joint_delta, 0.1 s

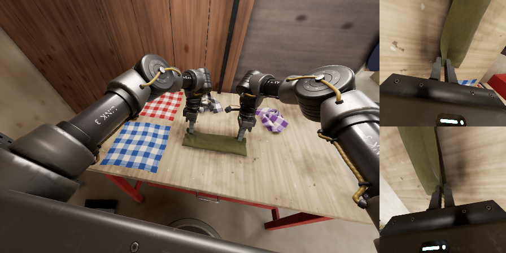R joints 92 1 -131 53 -69 40 52, 575 -153 865, -31 -1 -95, 95 0 -31, 8. L joints 92 -9 -139 45 -63 50 58, 579 90 866, -32 -1 -95, -95 -1 32, 10. Torso joints 756. Base. Camera 126 14 1447, 63 12 -77, 18 -98 0

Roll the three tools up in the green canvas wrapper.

R502516520526511463516520 L502510522519502460511503 B500500500
